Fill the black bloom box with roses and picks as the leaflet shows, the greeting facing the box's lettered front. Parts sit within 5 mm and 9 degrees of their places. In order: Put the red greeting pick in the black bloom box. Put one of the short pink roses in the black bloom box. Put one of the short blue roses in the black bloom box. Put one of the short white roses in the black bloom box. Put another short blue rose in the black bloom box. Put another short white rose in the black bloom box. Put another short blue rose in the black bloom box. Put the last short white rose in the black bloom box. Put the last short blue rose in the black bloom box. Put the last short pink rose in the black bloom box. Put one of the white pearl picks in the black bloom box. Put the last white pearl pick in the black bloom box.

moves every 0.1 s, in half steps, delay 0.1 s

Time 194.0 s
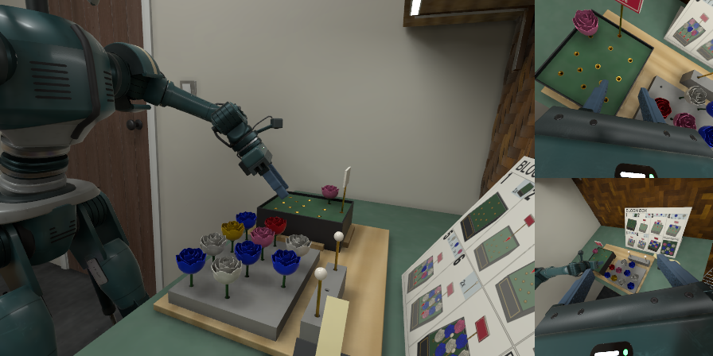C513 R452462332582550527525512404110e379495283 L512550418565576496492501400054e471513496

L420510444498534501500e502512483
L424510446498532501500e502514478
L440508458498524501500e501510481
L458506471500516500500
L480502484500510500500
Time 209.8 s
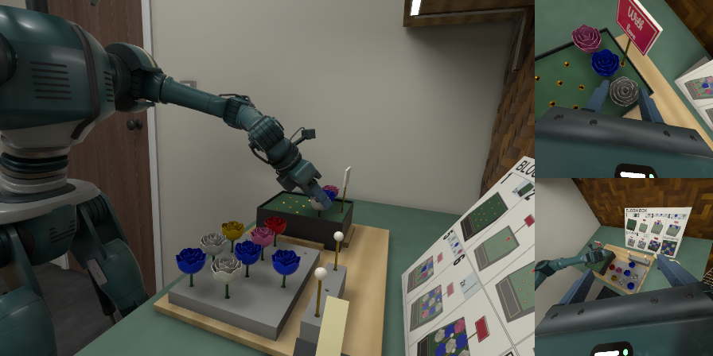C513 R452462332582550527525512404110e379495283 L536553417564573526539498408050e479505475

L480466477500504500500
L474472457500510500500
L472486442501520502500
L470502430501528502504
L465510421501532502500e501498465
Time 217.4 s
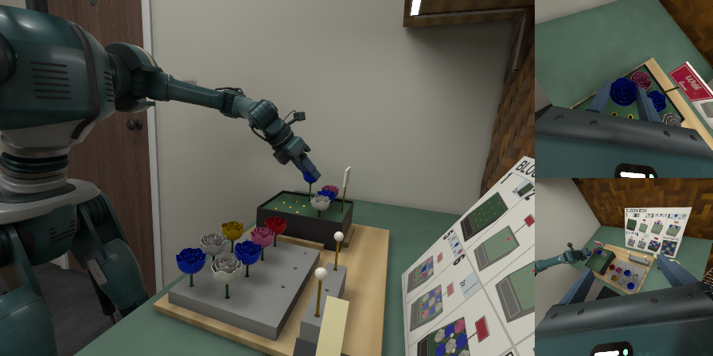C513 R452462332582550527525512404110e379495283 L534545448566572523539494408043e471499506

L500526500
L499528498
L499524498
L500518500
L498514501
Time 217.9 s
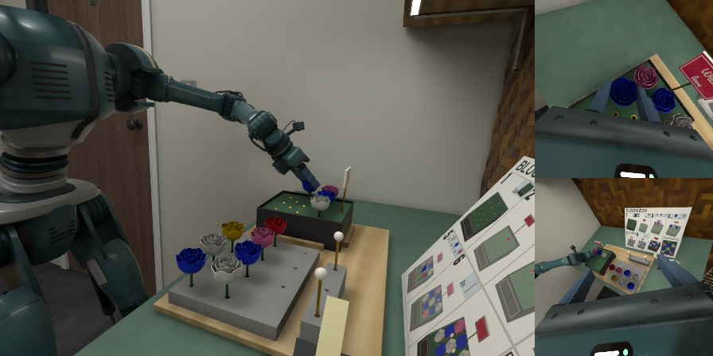C513 R452462332582550527525512404110e379495283 L535551448566571523539495408043e471502505

L498508501
L500502500
hold
hold
L500500500500500500510
L500500500500500500507
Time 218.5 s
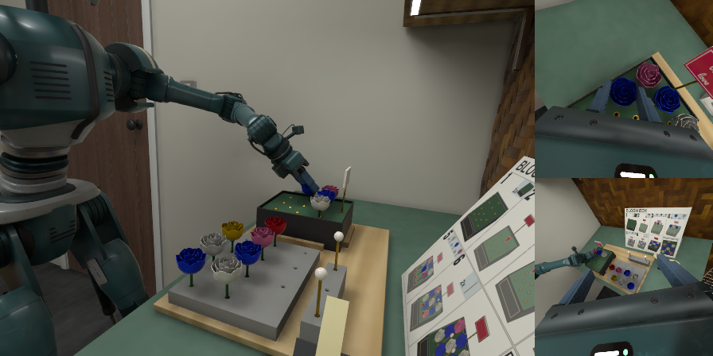C513 R452462332582550527525512404110e379495283 L534553448566572523539494408043e471503505

hold
hold
L497490499
L491472496
L480462484500502500500
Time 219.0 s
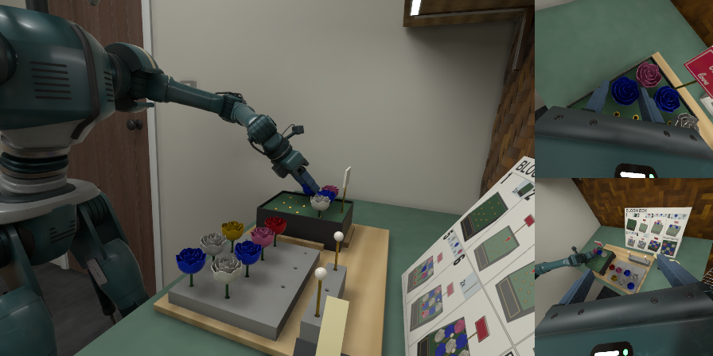C513 R452462332582550527525512404110e379495283 L534552448566572523539494408050e470502505

L468468467501508502500
L456482447501516502500
L447496429501522502500
L442506420504524503504e517508461
L441508416504526503500e519506455
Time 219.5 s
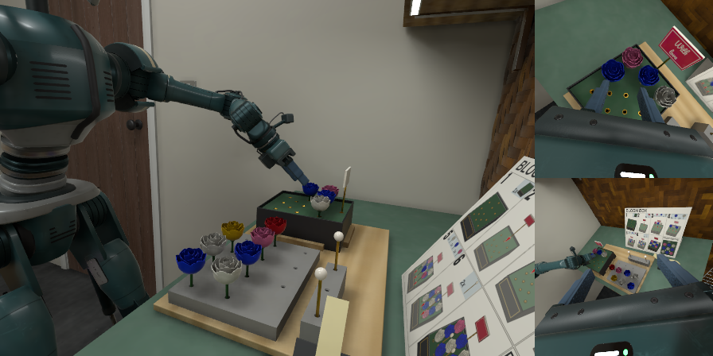C513 R452462332582550527525512404110e379495283 L524546437567572516528495404050e472502502

L441508416501526502500e517510452
L440508417501524502500e516514450
L438510418502524503500e514514444
L440508417502526503500e512510440
L441508416501526502500e511510441
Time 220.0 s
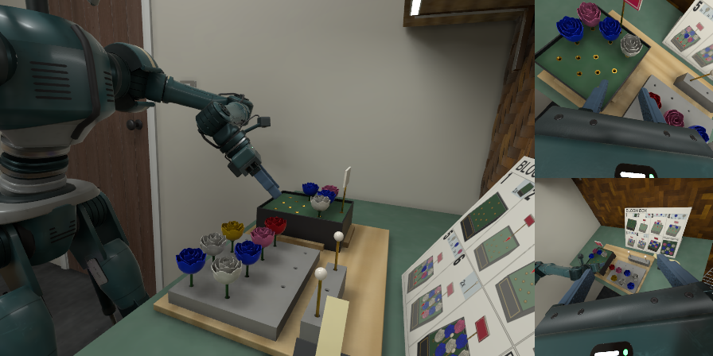C513 R452462332582550527525512404110e379495283 L508548413568573501504498400054e477504487

L440508417501526502500e508510436
L440508417502526503500e504512434
L440508417502526503500e500512431
L440510417501526502500e498508430
L441508419501526502500
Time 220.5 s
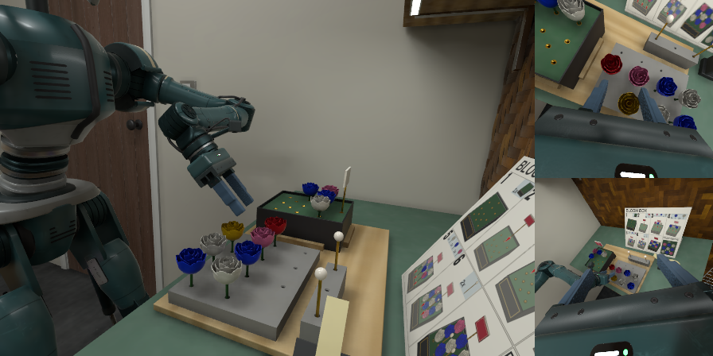C513 R452462332582550527525512404110e379495283 L491551390565575486480500402054e479507469

L450506432501522502500
L463506450499516503500
L478502469498508501500
L490500487500504500500
hold
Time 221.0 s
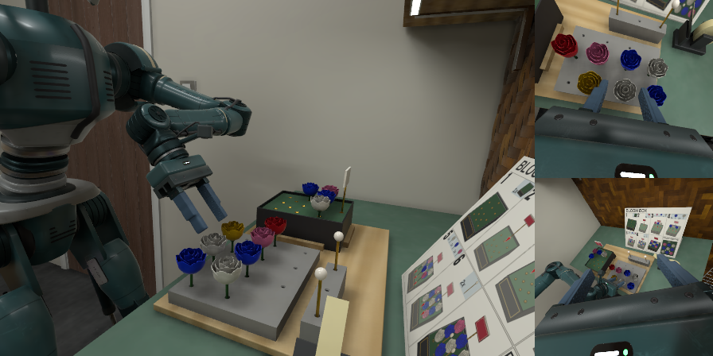C513 R452462332582550527525512404110e379495283 L479552373561576476463500407054e477509455

hold
hold
hold
L503512496
L506526494
L506530494498500501500
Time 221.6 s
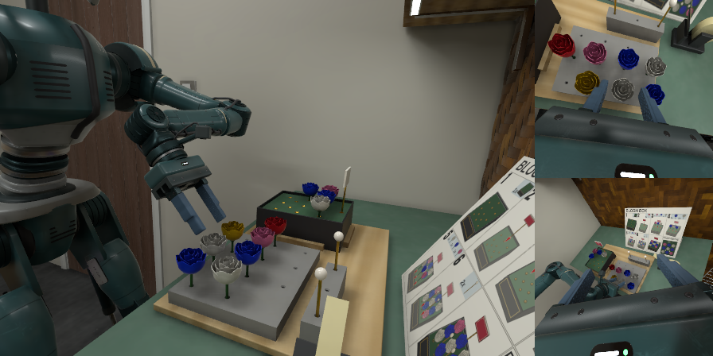C513 R452462332582550527525512404110e379495283 L479553372560576476462500407054e477510454

L507526496
L506522499
L504518500
L503512498
L502506499
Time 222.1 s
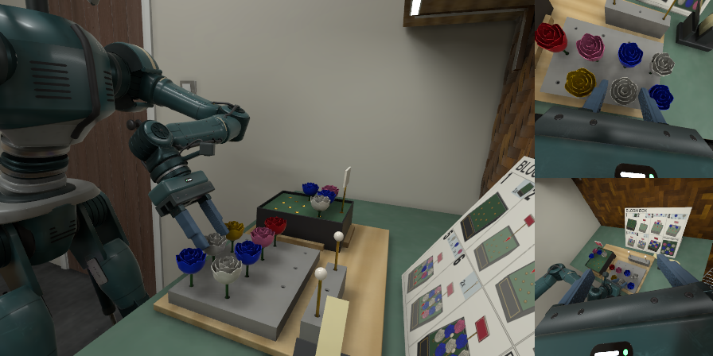C513 R452462332582550527525512404110e379495283 L481560371560576475462500407054e476513455

hold
hold
L500500500500500500485
hold
hold
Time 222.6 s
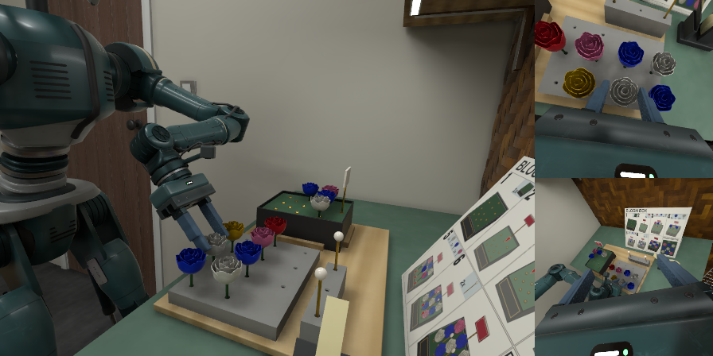C513 R452462332582550527525512404110e379495283 L481561371560576475462499407046e476513455

hold
hold
L500500500500500500495
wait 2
L500480500
L500454500
L502428499
